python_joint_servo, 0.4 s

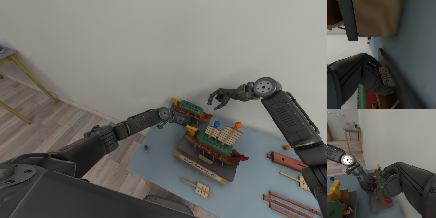R joints 47 34 -42 85 84 -69 0, 550 -100 251, -32 38 -87, 77 64 0, 22, tips 13 22 104, 20 57 106, 5 57 105, -8 33 56, -18 33 50. L joints 37 17 -60 60 91 -29 -120, 581 2 43, 68 -20 -71, 28 96 -1, 39, tips 13 -4 104, 13 -72 105, 5 -38 53, -9 -36 47, -18 -35 43. Torso joints 851. Base. Head 15 52. Camera 127 18 714, 59 15 -79, 25 -97 0
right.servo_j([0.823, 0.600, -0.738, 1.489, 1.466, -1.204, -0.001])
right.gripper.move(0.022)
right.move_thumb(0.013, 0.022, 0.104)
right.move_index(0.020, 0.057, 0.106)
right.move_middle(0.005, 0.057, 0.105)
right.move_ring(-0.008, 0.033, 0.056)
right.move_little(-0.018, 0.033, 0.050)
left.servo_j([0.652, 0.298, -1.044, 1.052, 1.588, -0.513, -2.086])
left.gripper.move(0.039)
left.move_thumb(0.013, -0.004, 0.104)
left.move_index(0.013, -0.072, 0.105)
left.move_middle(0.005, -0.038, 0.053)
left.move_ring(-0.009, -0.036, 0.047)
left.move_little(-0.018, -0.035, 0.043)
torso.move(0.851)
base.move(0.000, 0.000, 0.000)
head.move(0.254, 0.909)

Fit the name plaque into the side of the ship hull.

left.servo_j([0.658, 0.283, -1.047, 1.022, 1.588, -0.521, -2.075])
left.gripper.move(0.024)
left.move_thumb(0.013, -0.018, 0.104)
left.move_index(0.014, -0.058, 0.104)
